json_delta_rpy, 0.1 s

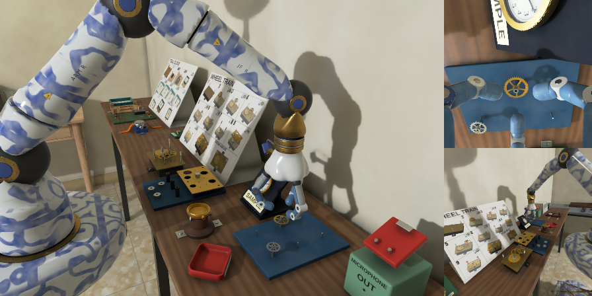R 552 -148 915, 0 0 -100, 82 -57 0, 39, tips 0 -28 133, 24 13 133, -24 13 133. Base. Camera 189 -604 1303, 39 84 -38, 90 -43 -1

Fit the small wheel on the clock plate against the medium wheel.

{"arm": {"position": {"x": -1.0, "y": -0.1, "z": -4.8}}}
